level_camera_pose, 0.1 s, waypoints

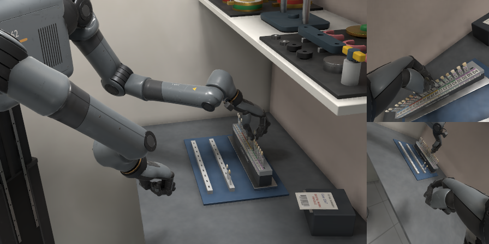R -94 647 882, 1 100 0, 78 0 62, 0, tips 36 77 95, 30 110 121, 6 41 65, -13 37 59. L 208 676 1259, 5 100 0, -98 5 -20, 7, tips 23 -41 123, 24 -55 124, 6 -76 125, -15 -76 121. Base. Camera 804, -2 44 90, 100 4 0
R477662470501600500578500562000t500500500i500500500m500500500r500500500 L552669565505600500402505480007t500500500i500500500m500500500r500500500 B500500500

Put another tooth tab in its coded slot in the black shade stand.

L552671565505600501402505480000t502483493i499513494 B500500501
